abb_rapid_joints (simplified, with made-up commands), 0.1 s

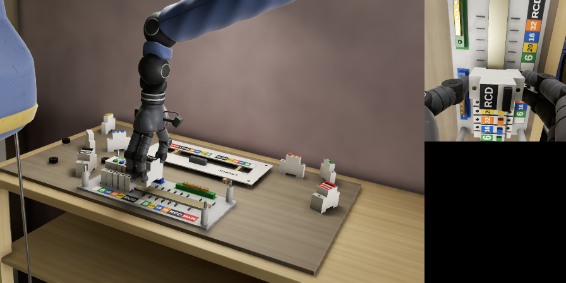R joints 92 43 -121 127 -66 -16 -4, 534 -216 88, -1 0 -100, -100 10 1, 70, tips 0 -45 175, 15 47 178, -15 47 178. Torso joints 874. Base. Camera -533 -772 598, 89 32 -33, 37 -93 8
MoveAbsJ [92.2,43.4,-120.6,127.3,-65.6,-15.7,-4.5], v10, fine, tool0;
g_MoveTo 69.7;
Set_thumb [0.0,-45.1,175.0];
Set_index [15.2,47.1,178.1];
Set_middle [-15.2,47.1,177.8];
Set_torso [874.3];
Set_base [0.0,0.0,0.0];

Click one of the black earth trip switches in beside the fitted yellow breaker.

MoveAbsJ [91.3,43.4,-120.7,126.7,-65.1,-16.4,-5.3], v80, fine, tool0;
g_MoveTo 55.0;
Set_thumb [0.0,-15.9,166.6];
Set_index [15.2,22.5,173.9];
Set_middle [-15.2,22.5,173.7];
